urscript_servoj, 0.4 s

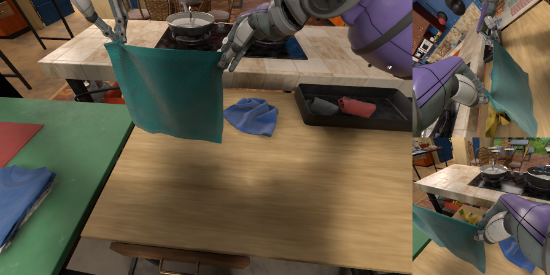R joints 111 44 -68 108 -109 65 -105, 555 -35 1117, -2 55 -83, 100 3 -1, 0, tips 17 40 125, 26 51 126, 3 49 125, -13 47 121. L joints 136 52 -93 81 126 -64 -50, 582 189 1160, 22 -10 -97, -28 95 -16, 0, tips 15 -40 125, 21 -55 127, 5 -46 124, -13 -47 122. Torso joints 427. Base. Head 0 49. Camera 166 0 1306, 66 0 -75, 0 -100 0
servoj([1.9453, 0.7713, -1.1917, 1.8927, -1.8955, 1.1353, -1.8261]) # right
rq_move(255) # right
set_thumb([0.017, 0.040, 0.125]) # right
set_index([0.026, 0.051, 0.126]) # right
set_middle([0.003, 0.049, 0.125]) # right
set_ring([-0.013, 0.047, 0.121]) # right
servoj([2.3783, 0.9163, -1.6313, 1.4128, 2.2021, -1.1214, -0.8683]) # left
rq_move(255) # left
set_thumb([0.015, -0.040, 0.125]) # left
set_index([0.021, -0.055, 0.127]) # left
set_middle([0.005, -0.046, 0.124]) # left
set_ring([-0.013, -0.047, 0.122]) # left
set_torso([0.427])
set_base([0.000, 0.000, 0.0000])
set_head([0.0015, 0.8496])

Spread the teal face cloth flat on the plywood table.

servoj([2.0495, 0.6291, -1.2415, 1.6876, -1.9229, 1.2631, -1.8987]) # right
set_thumb([0.017, 0.066, 0.114]) # right
set_index([0.019, 0.035, 0.120]) # right
set_middle([0.004, 0.044, 0.122]) # right
servoj([2.3421, 0.8338, -1.6479, 1.2701, 2.1803, -1.1095, -0.9494]) # left
set_thumb([0.017, -0.066, 0.115]) # left
set_index([0.020, -0.038, 0.120]) # left
set_middle([0.005, -0.042, 0.122]) # left
